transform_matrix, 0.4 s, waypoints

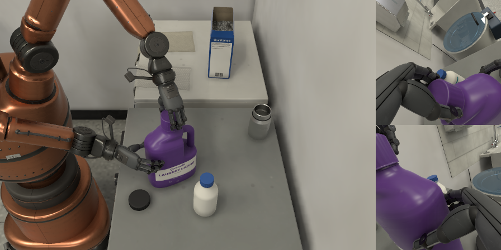R 251 530 147, -47 80 -37, 87 50 -1, 77, tips 13 -6 104, 18 84 104, 3 83 106, -11 80 102. L 234 581 271, 1 -1 -100, -88 -48 -1, 49, tips 17 -2 104, 18 -62 105, 3 -65 105, -10 -60 102. Camera 953 620 1033, -68 1 -73, 1 100 1
right matrix: -0.180 0.865 -0.468 0.251 0.321 0.501 0.803 0.530 0.930 -0.006 -0.368 0.147; gripper: 0.077; thumb: 0.013 -0.006 0.104; index: 0.018 0.084 0.104; middle: 0.003 0.083 0.106; ring: -0.011 0.080 0.102
left matrix: 0.484 -0.875 0.014 0.234 -0.875 -0.484 -0.005 0.581 0.011 -0.010 -1.000 0.271; gripper: 0.049; thumb: 0.017 -0.002 0.104; index: 0.018 -0.062 0.105; middle: 0.003 -0.065 0.105; ring: -0.010 -0.060 0.102

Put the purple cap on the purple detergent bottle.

right matrix: -0.180 0.864 -0.470 0.252 0.321 0.503 0.802 0.529 0.930 -0.006 -0.368 0.146; gripper: 0.062; thumb: 0.010 0.008 0.106; index: 0.017 0.074 0.106; middle: 0.004 0.076 0.105; ring: -0.010 0.080 0.103
left matrix: 0.071 -0.997 0.017 0.232 -0.998 -0.071 -0.002 0.581 0.003 -0.017 -1.000 0.270; gripper: 0.034; thumb: 0.011 -0.026 0.104; index: 0.017 -0.051 0.102; middle: 0.003 -0.061 0.104; ring: -0.010 -0.058 0.102
